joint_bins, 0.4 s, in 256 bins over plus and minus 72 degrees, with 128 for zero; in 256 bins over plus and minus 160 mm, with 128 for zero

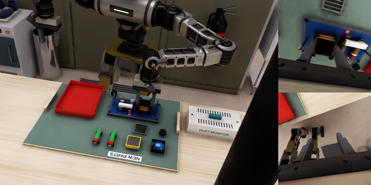R joints 129 66 -117 129 108 -88 50, 325 -246 1024, 0 0 -100, 17 -98 0, 60. L joints 80 64 -87 121 84 -87 71, 371 252 908, 0 0 -100, 26 -97 0, 49. Torso joints 401. Camera 1172 513 1614, -74 -27 -62, -40 91 8

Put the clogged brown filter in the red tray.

128 128 128 128 128 128 128 140 135 126 134 128 137 119 129 105 128
